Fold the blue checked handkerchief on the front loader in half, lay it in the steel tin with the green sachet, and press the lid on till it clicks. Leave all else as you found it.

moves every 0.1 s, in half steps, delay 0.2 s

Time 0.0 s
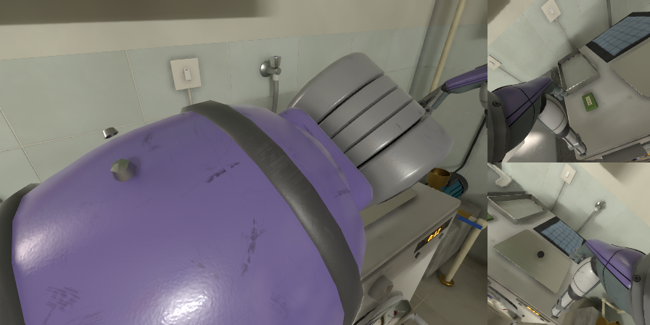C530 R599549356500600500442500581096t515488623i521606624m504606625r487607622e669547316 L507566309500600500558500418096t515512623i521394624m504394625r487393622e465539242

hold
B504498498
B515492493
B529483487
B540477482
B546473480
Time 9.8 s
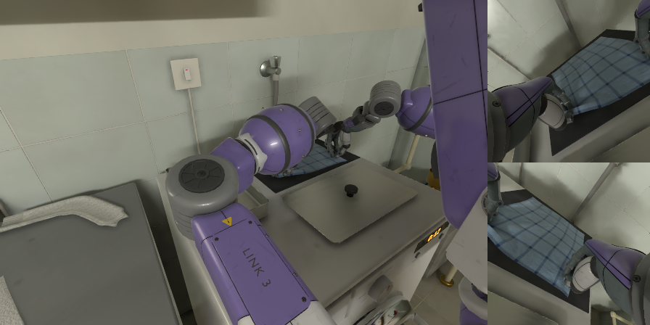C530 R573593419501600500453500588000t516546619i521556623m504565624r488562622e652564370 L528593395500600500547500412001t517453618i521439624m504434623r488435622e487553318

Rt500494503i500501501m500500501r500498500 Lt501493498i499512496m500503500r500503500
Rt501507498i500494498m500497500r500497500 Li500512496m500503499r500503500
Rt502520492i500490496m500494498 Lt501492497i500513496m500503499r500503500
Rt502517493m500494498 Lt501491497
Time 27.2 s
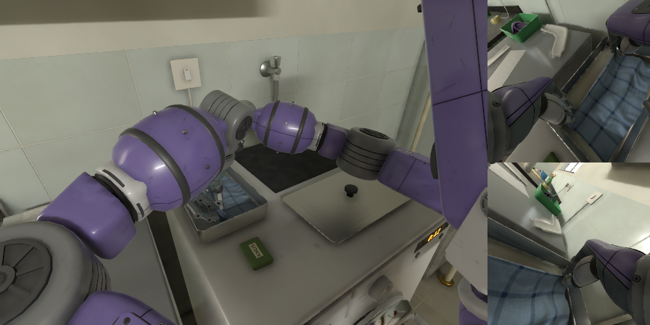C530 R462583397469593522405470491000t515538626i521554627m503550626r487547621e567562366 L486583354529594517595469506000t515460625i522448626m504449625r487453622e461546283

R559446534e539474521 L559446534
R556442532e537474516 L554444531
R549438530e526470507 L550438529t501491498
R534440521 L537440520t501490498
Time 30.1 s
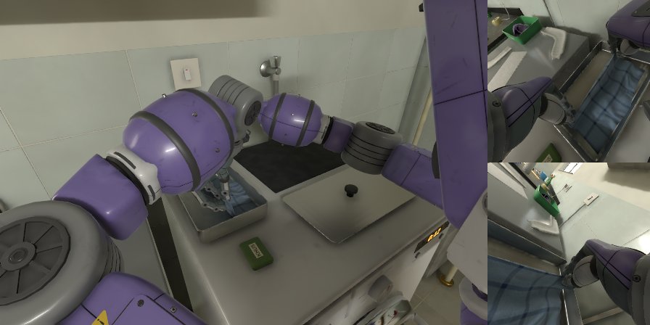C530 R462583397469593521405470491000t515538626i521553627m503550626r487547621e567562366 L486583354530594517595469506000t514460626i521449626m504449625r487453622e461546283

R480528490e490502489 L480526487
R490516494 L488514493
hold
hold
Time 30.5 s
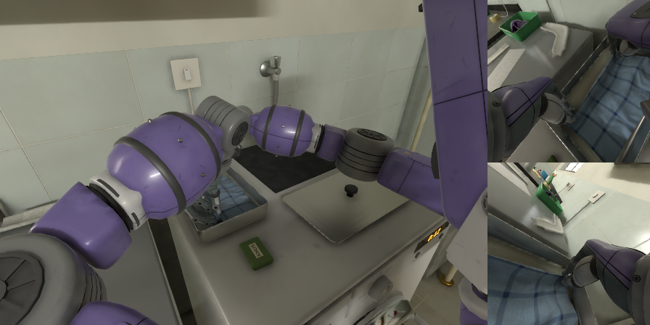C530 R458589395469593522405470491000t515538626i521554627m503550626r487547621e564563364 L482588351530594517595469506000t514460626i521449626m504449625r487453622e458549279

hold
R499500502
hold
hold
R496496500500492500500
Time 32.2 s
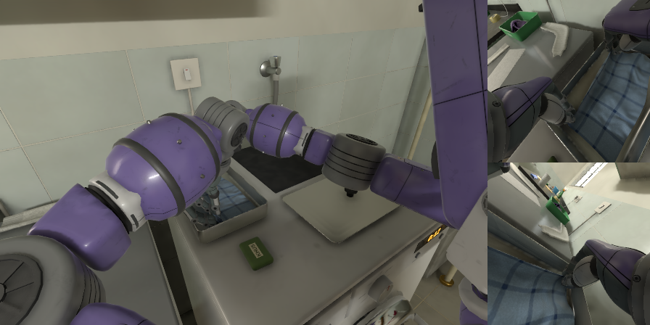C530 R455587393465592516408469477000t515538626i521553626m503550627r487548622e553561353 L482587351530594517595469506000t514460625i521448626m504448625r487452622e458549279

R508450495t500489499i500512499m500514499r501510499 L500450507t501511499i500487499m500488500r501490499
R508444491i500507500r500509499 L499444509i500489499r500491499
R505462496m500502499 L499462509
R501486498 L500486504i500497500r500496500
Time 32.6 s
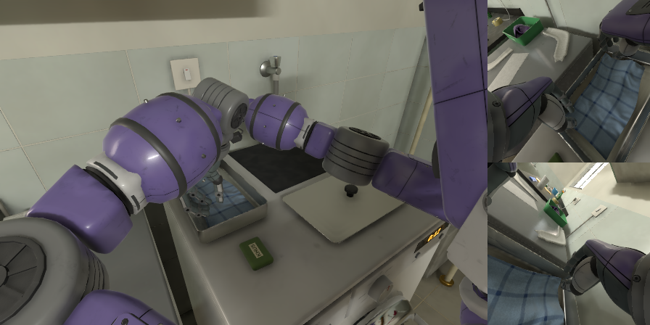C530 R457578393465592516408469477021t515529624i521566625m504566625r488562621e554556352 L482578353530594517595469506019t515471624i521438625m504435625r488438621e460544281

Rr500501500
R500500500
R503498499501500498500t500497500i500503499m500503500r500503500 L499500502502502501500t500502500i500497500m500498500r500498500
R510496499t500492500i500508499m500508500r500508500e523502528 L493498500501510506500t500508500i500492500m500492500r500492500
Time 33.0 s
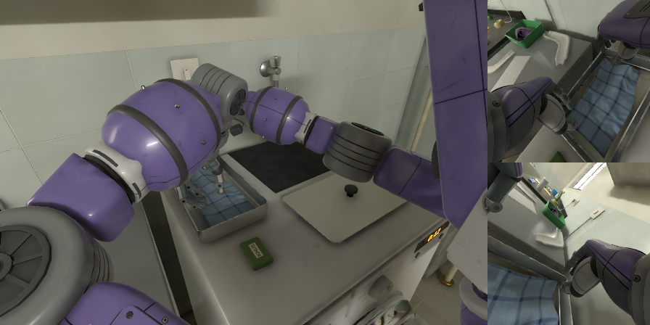C530 R457576392465592516408469476023t515528624i521566626m504566625r487566621e553555351 L482576353530594517595469506022t515472624i521435625m504434625r488434621e461543281

R521496496500498496500t500490500i500510500m500510500r500510500e547504553 L486496501499522509500e498500492
R537494497500496493500e558498559 L480494502498534515500e494506487
R548506494498496487500 L473498502496542518500
R548488490499496490500 L468488502498546522500
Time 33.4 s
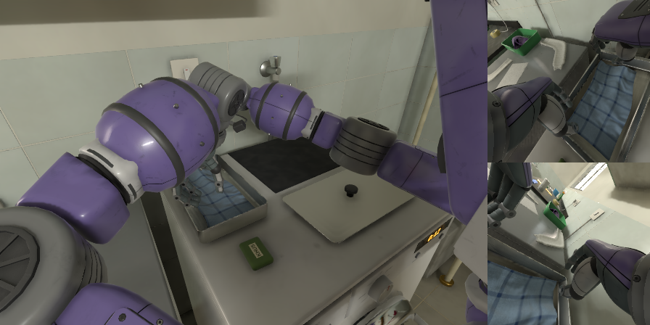C530 R461576392469594516407473475041t515519624i521575625m504575625r487576621e561555359 L479576353526596512597475492037t515479624i521427625m504427625r488426621e460544279

R551492489498494487500 L471492498498546522500
R548494490498494487500 L471494501497546520500
R547494489498494487500 L469496504497550520500
R544496485498494487500 L471496508498550518500
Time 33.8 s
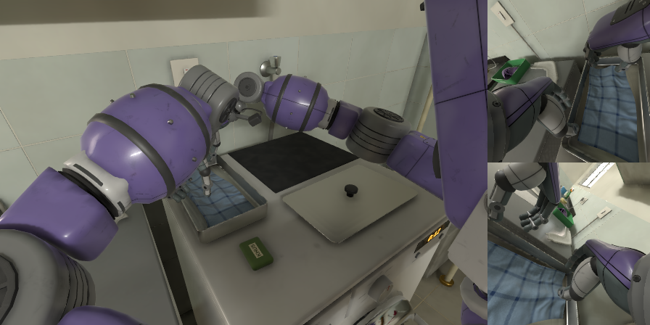C530 R472574390476596515406481472043t515518624i521576625m504576625r487577621e571553367 L472574353513599504591490459038t515480624i521427625m504426625r488426621e458545275

R539496479497492489500 L472496511498550518500
R534498476496492488500 L472496518498550515500e490522487
R528498473496492488500 L475498522497550512500
R525498466494490487500 L475500525498552511500
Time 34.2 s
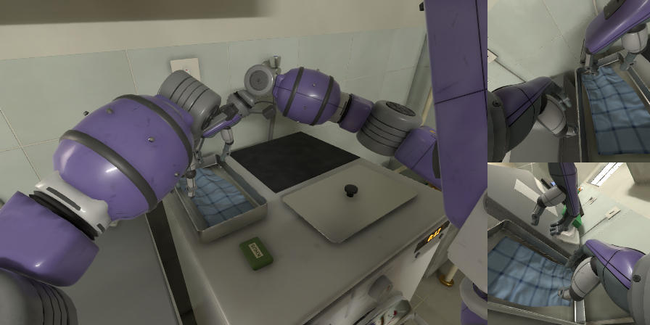C530 R481573385484598512406488467043t515518624i521576625m504576625r487577621e577551370 L466573356501600499570499429038t515480624i521427625m504426625r488426621e456548271

R524498465493490489500e507488500 L476498528499552509500
R520498463493490489500 L475500529498552508500
R519500462494490487500 L478502531498552508500
R515502460496492488500 L479502534499552506500
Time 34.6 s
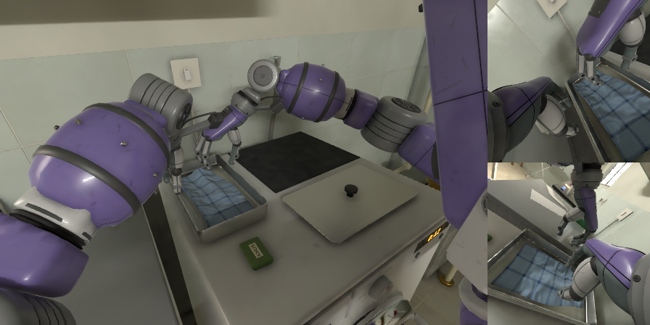C530 R486573378491599507408495461043t515518624i521576625m504576625r487577621e579549370 L460573361494600499538501408038t515480624i521427625m504426625r488426621e455552271

R512504461495492490500 L481504535499552506500e504508521
R508506460494492491500 L485508540499552506500e507504530
R503510457495492492500 L490512543500552504500
R494516456498494492500 L494516548501552503500
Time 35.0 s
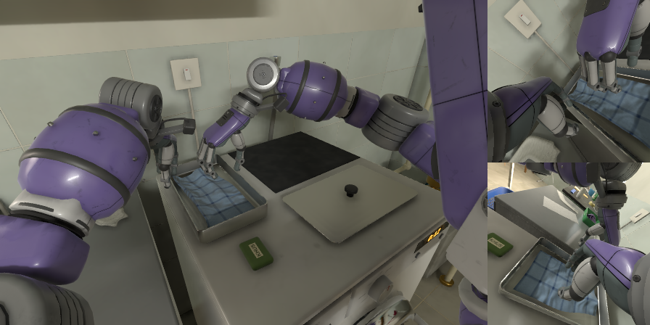C530 R489574369499600503411500455043t515518624i521576625m504576625r487577621e579548370 L456574369489599501501501400038t515480624i521427625m504426625r488426621e456554276

R486520454500494493500 L500520554501552503500
R479524454500496496500 L506524560500550500500
R474526454499496497500 L509526562500550500500
R478522463 L508522552502542501500
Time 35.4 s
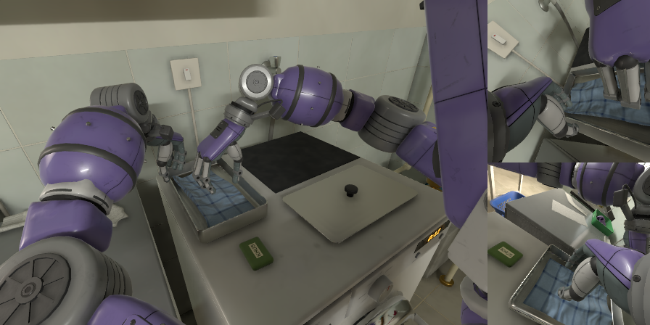C530 R487578359504600503413505452043t515518624i521576625m504576625r487577621e575549368 L456578381490599505463500407038t515480624i521427625m504426625r488426621e461556290

R483518473501498498500 L506516539503530499500
R492508486 L503508518500516500500
L501504506
R500500500
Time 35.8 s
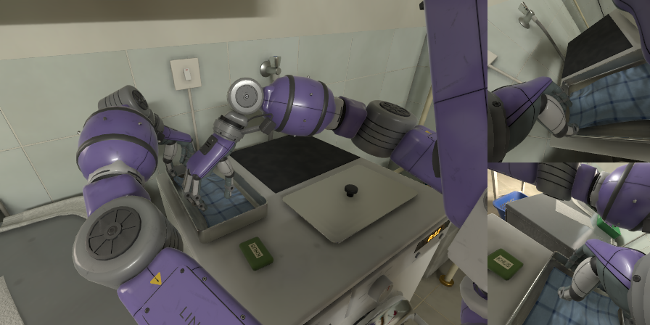C530 R483582353505600503414506450043t515518624i521576625m504576625r487577621e571550366 L458582389492599507442501418038t515480624i521427625m504426625r488426621e470557303

hold
hold
hold
R498516499 L500516500502498501500
R497532498e504508505 L500532500
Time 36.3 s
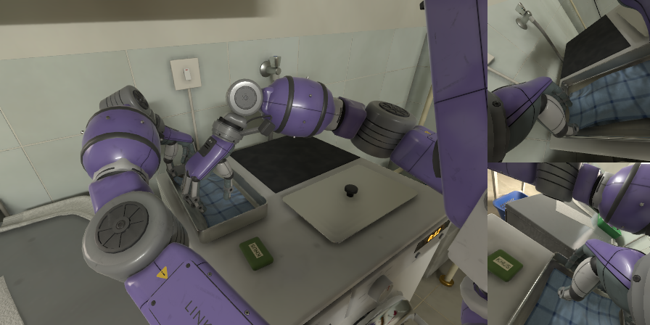C530 R483582353505600503413506450043t515518624i521576625m504576625r487577621e572551366 L458582389491599507442501418038t515480624i521427625m504426625r488426621e470557303

R497540498 L498542499
R498538499499500502500 L500540500
R501530498 L500528500
R500520500 L500520500e495506490
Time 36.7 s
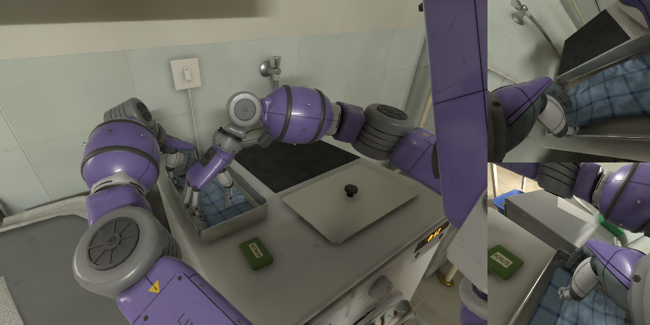C530 R483589353504600503413505450043t515518624i521576625m504576625r487577621e572553368 L458589390491599508443501418038t515480624i521427625m504426625r488426621e467562301

R500510500 L500510500
Rm501501501
L500500500
hold
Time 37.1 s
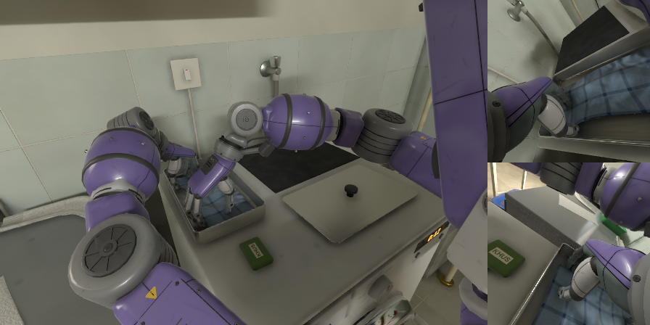C530 R483592353504600503413505450044t515518624i521576625m504577625r487577621e573555368 L458592389491599508443501418038t515480624i521427625m504426625r488426621e466563300

hold
Ri500499500m499499500 Lt500499500m500501500
R498500499t500505500i500495500m499494499r500495500 Lt500495500i500504500m500505500r500505500
L503502499
R498500499i500495500m500494500r500495500 L503504499t500495500i500505500m500505500r500505500
R498500499t500504500i500495500m500495500r500495500 L500504500t500496500i500505500m500505500r500505500
R497500498i500495500m500496500r500495500 Lt500496500m500505500r500505500
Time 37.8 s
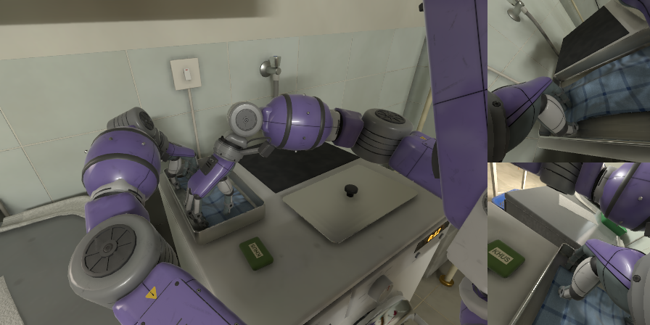C530 R483592353504600503413505450035t515521624i521571625m504572625r488572621e573555368 L458592389491599508443501418030t515476624i521430625m504431625r488430621e465563300

Rt500503500i500495500m500495500r500495500 L498506499500500500500t500496500i500505500m500505500r500505500
Rt499503500i500495500m500495500r500495500 Lt500496500i500505500m500505500r500505500
Rt499504500i500495500m500495500r500495500 L498504499500500500500t500496500i500505500m500505500r500505500
Rt500504500i500495500m500495500r500495500 Lt500496500i500505500m500505500r500505500
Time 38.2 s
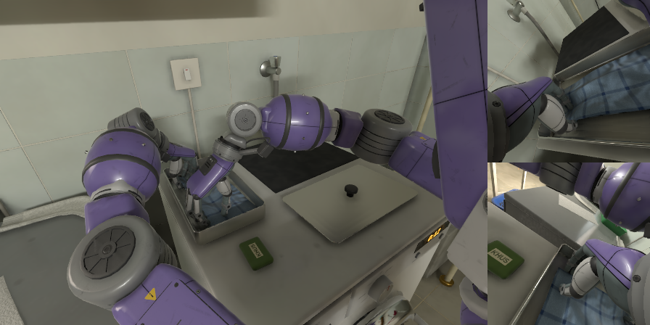C530 R482592352504600503413505450026t516525624i521565625m504566625r488566621e572555368 L458592389491599509443502418021t515472624i521435625m504437625r488436621e465563299

Rt500504500i500495500m500495500r500495500 Lt500496500i500505500m500505500r500505500
Rt500504500i500494500m500495500r500495500 Lt500495500i500505500m500505500r500505500
Rt500504500i500494500m500495500r500495500 Lt500495500i500506500m500505500r500505500
Rt500504500i500494500m500495500r500495500 Lt500495500i500506500m500505500r500505500
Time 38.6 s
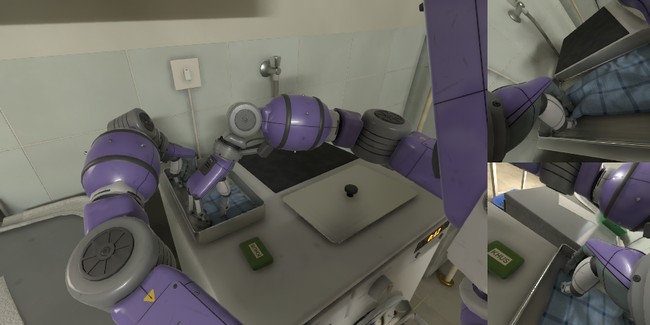C530 R482592352504600503413505450016t515529624i521559626m504560625r488560622e572555368 L458592389491599509443502418011t515468624i521440626m504443625r488442622e465563299

Rt500504500i500494500m500495500r500495500 Lt500495500i500506500m500506500r500505500
Rt500504500i500494499m500495500r500495500 Lt500495500i500507500m500506500r500505500
Rt500505500i500493498m500495500r500495500 Lt500493499i500507498m500506499r500505500
Rt500505500m500495500r500495500 Lt500491499i500507498r500504500
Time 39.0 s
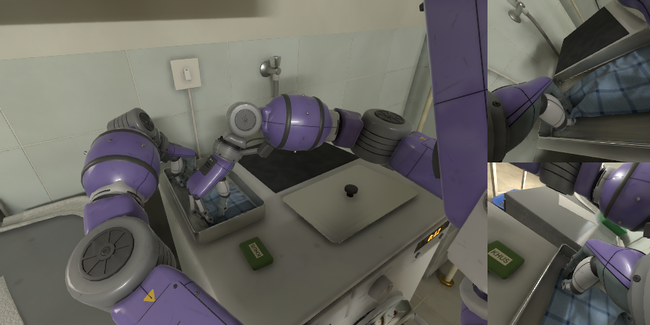C530 R482592352504600503413505450004t515534624i521553626m504554625r487554622e572555368 L458592389491599509443502418002t515464625i521446626m504448626r488448622e465563299

Rt500505500m500495500r500495500 Lt501491497i500505498m501504498
Rt500506500 Lt501485495i499507497m501505497
Rt500506500 Lt502480493i499510496m501507497
Rt500506500i500499500m500501500r500501500
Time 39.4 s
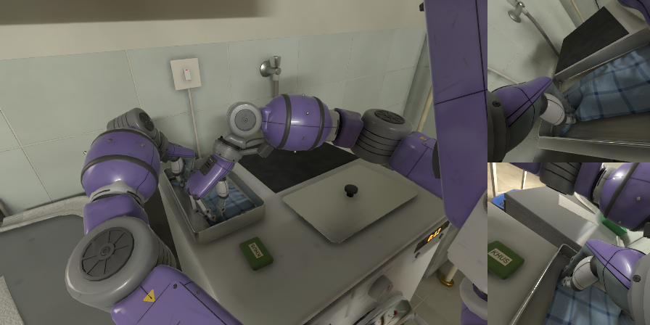C530 R482592352504600503413505450000t515538625i521548625m504548626r487548622e572555368 L458592389491599509443502418000t515463626i521450625m504451626r488453622e465563299

R500496500t500498499i500508500m500508499r500508500
R499490502t500492499i500512501m500514500r500513501 Lt502479493i499509496
R497486505501498498500t500486499i501516500m501515500r500517501
R494486510503498495500t500482500i500519500m501514500r500517500
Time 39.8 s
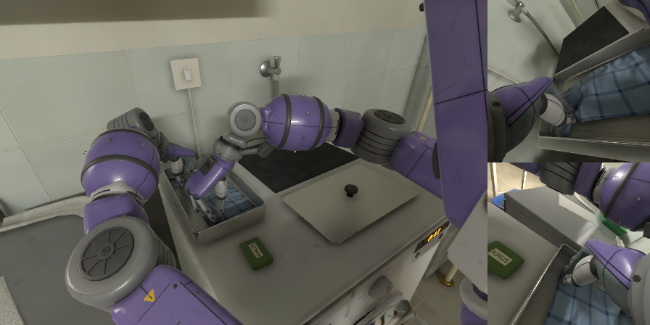C530 R482591352504600503413505450000t515539625i521552626m504551625r487551622e572555368 L458592389491599509443502418000t515463626i522451625m504452626r488453622e465563299

R494488513502500492500t500486500m500515500
R493492515502500492500r500510499
R495498511503500495500
Rm500502500
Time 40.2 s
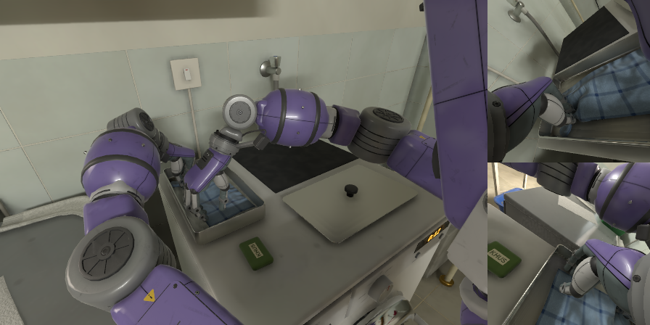C530 R482588354508600504414509450035t515521625i522573625m504571625r487570622e568553365 L458592389491599509443502418000t515463626i522451625m504452626r488453622e465563299

hold
R500504500
R500508500
R500514500
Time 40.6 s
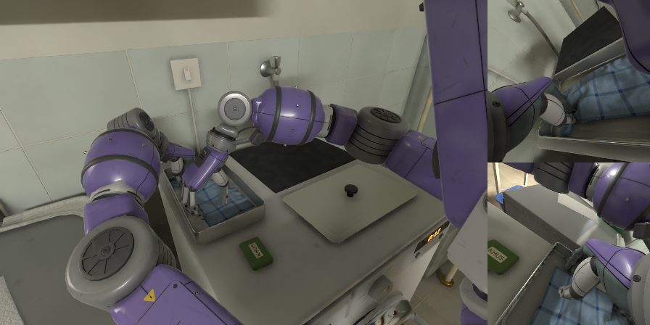C530 R481588356510599505414511450040t515519625i521574625m504574625r487575621e567553364 L458592389491599509443502418000t515463626i522451625m504452626r488453622e465563299

R500514500
R499514502
R499510502
hold
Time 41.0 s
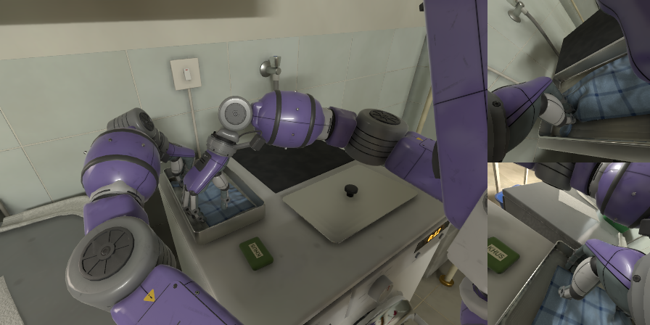C530 R481591356510599505414511450040t515519625i521574625m504574625r487575621e568554365 L458592389491599509443502418000t515463626i522451625m504452626r488453622e465563299

hold
R498502499501500498500
hold
R498504499
hold
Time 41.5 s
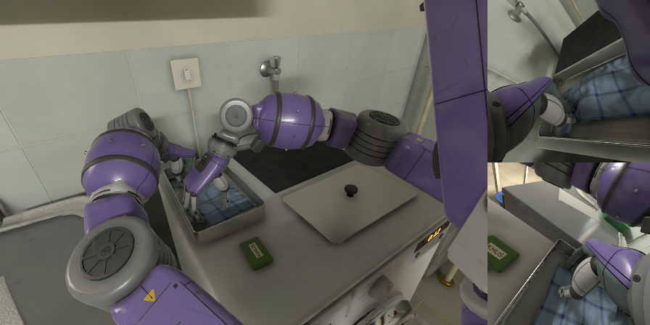C530 R481591356509599506414511450040t515519625i521574625m504574625r487575621e568554365 L458592389491599509443502418000t515463626i522451625m504453626r488453622e465563299

R500506500
Rm500502500
hold
Ri499501500
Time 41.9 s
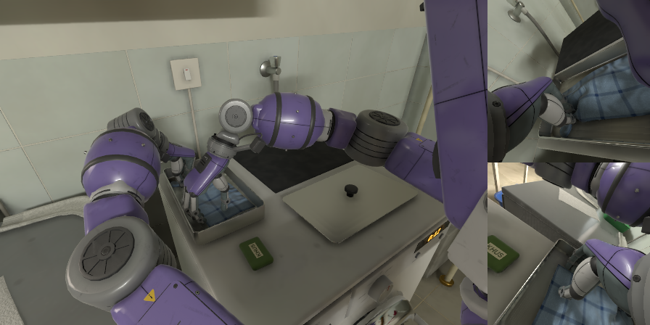C530 R481592356509599505414511450040t515519625i521574625m504573625r487575621e568555365 L458592389491599509443502418000t515463626i522451625m504453626r488453622e465563299

hold
Rt500502500i499500500m500501500
R500504500499500502500t500506500i500495500m500496500r500495500
R501506503497500505500m500495500
R501506503t500506500i500495500r500495500
R501504503499500502500t500505500i500495500m500495500r500495500
R500504500t500505500i500495500m500495500r500495500
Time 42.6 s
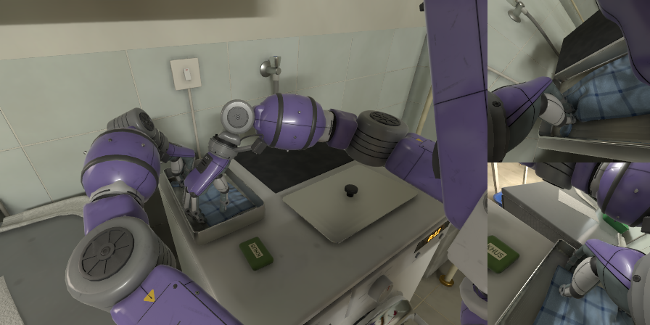C530 R481592355507600504414508450031t515524625i521571625m504570625r487570621e569556366 L458592389491599509443502418000t515463626i522451625m504453626r488453622e465563299

Rt500505500i500495500m500495500r500495500
Rt500505500i500495500m500495500r500495500
Rt500505500i500495500m500495500r500495500
Rt500505500i500495500m500495500r500495500
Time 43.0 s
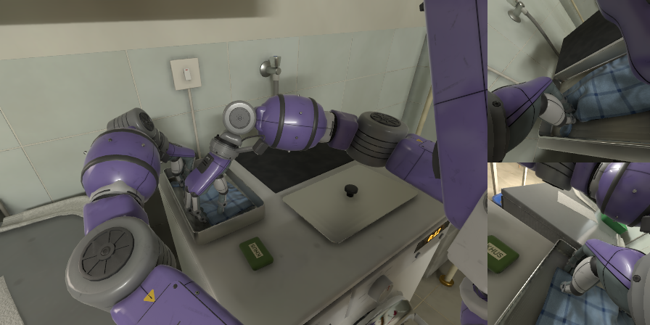C530 R481592355506600503414507450020t515530625i521566625m504564625r487565621e570556366 L458592389491599509443502418000t515463626i522451625m504453626r488453622e465563299

Rt500505500i500495500m500495500r500495500
Rt500505500i500494500m500495500r500495500
Rt500505500i500494500m500495500r500495500
R501504503t500506500i500494500m500495500r500495500
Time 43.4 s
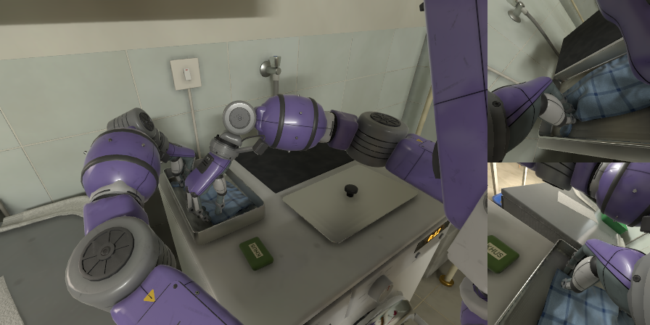C530 R481592355506600503414507450008t515536625i521560626m504558625r487558622e570556366 L458592389491599509443502418000t515463626i522451625m504453626r488453622e465563299

Rt500507500i500493500m500494500r500495500
Rt501509499i500492499m500494500r500495500
Rt500507499i500492498m500494499r500495500
Rt500504499i500495499m500498499r500495500
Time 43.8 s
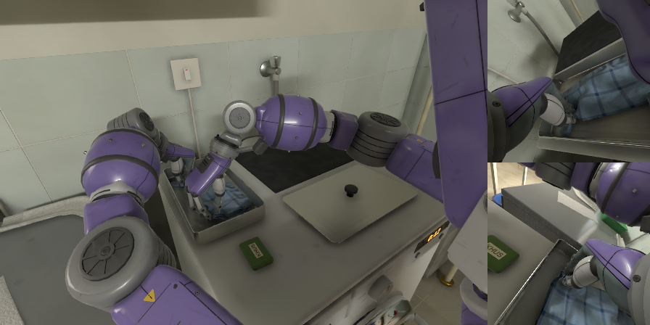C530 R481592355506600503414507450000t515541625i521554626m504553626r487552622e569556366 L458592389491599509443502418000t515463626i522451625m504453626r488453622e465563299

Rt501511496i499493497m501497498
Rt503519493i499488495m501494497
Rt503522492i499488495m501493497
hold
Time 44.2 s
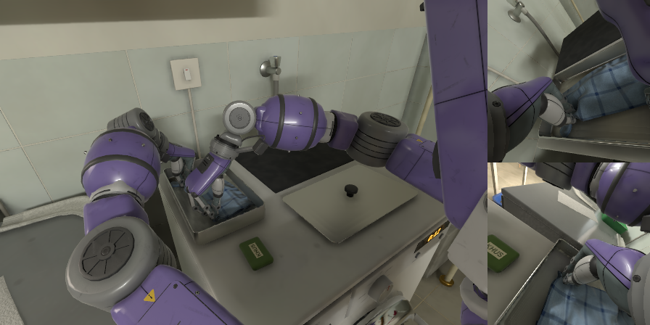C530 R481592355506600504414507450000t513543625i521549625m504550625r487547622e570556366 L458592389491599509443502418000t515463626i522451625m504453626r488453622e465563299

hold
hold
R498482499 L500484500
R495460497t503518494i497492497m500494498 L498462499t502481494i498508497m501505497
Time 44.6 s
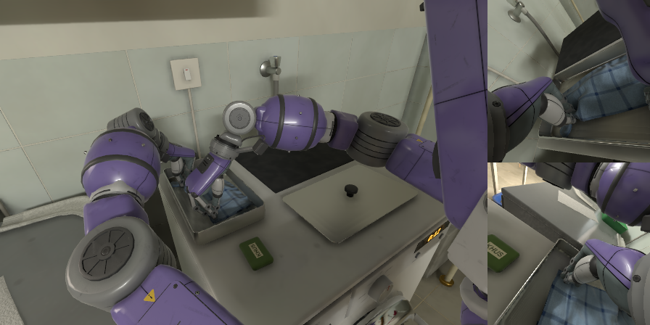C530 R481592356506600504414507450000t513544625i523547625m504549625r487547622e569556366 L458592389491599509443502418000t515463626i522451625m504453626r488453622e465563299

R494440494499500502500t503516495i497493497m500495498 L498442496502500504500t501483495m501504498
R494434491t503515495 L498434492503498507500t501484495i498507497
R493430489498500503500t503514496i499492497e489454477 L497430489504496509500t501485495i499507497m500504498
R491430488497500505500t502499499i500501500m500501499r500504500e492448474 L496430488507496511500t502486496
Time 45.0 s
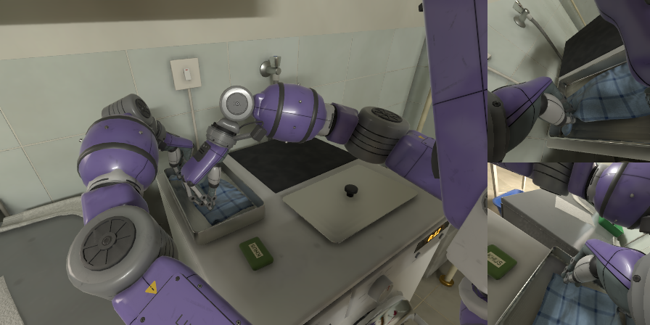C530 R480581354506600503414507450000t513544625i521550625m504549626r487547622e567551363 L457581389489599510443501418000t514462626i521450625m504453626r488453622e467558300

R491430488497500505500 L494430487508496514500m500503498
R491434485497500505500 L494436487508496514500i499506498
R491440488497500505500t502502499i500501500 L496442488506496513500t501486496
R495450490498500503500t502504499i500501500 L497450489505496510500
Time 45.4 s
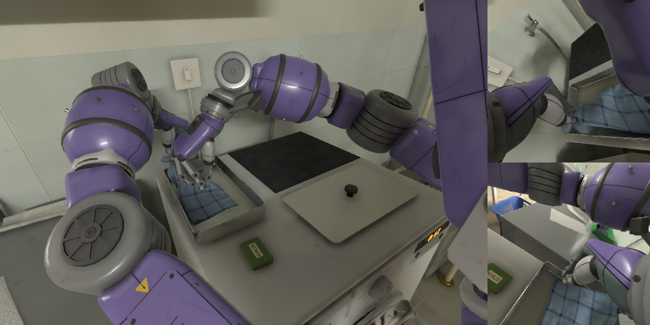C530 R478566351502600501414502450000t513541625i521549625m504550625r487550622e565542358 L456566386479597514446501416000t514462626i521451625m504453626r488453622e466551297

R497472493t502505499i500501500 L500472493
R498492499t502504499
Rt502503499i500502500 L499500502t501488496
hold
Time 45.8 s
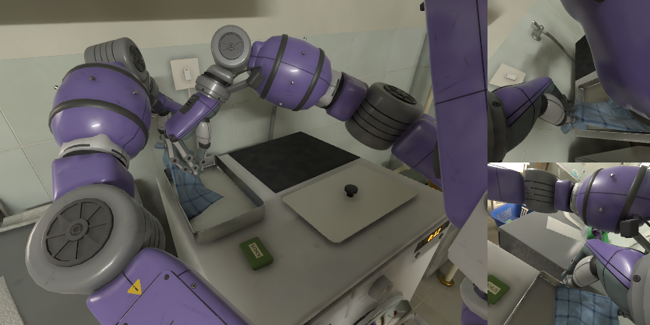C530 R477560350501600500414501450000t513541625i521548625m504550625r487551622e563539354 L455560384474595516447500415000t514462626i521450626m504452626r488453622e466548295

hold
Ri501502500
Rt502504499
Rt502503499
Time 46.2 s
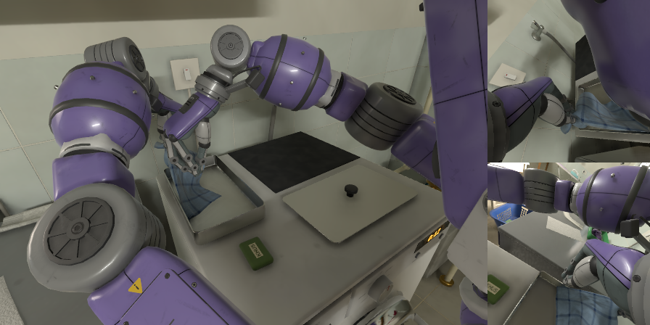C530 R477560350501600500414501450000t513541625i521548625m504550625r487551622e563539354 L455560385474595516447500415000t514462626i521450626m504452626r488453622e467548295

Ri500503500
hold
hold
hold
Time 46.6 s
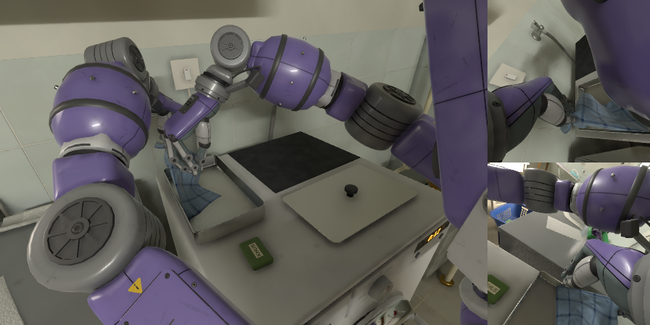C530 R477560350501600500414501450000t513540624i521548625m504550625r487551622e563539354 L455560385474595516447500415000t514462626i521450626m504452626r488453622e467548295

Rt501503499
hold
hold
Rm500499500
hold
Ri501503501
hold
hold
hold
Ri500502500
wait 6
R490510508511502509500
R479520515525504517500t501499500i501508502m500503500r500504500
R474528519531506522500t501490500i501515502m500513501r500512501
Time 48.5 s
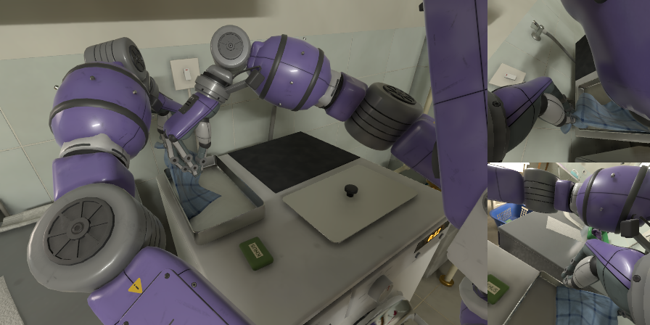C530 R477560350500600501414500450000t513541624i521549625m504550625r487551622e564540355 L455560385474595516447500415000t514462626i521450626m504452626r488453622e467548295

R472530518533506523500t501481500i502522501m499518501r500516500e525496520
R471530520535506524500t501481500i500520500m500518500r500518500e526492516 Le500494496
R471530520536506522500i499513499e517494510 L500500500
R470534522533506523500t501495500m501506499e513500510
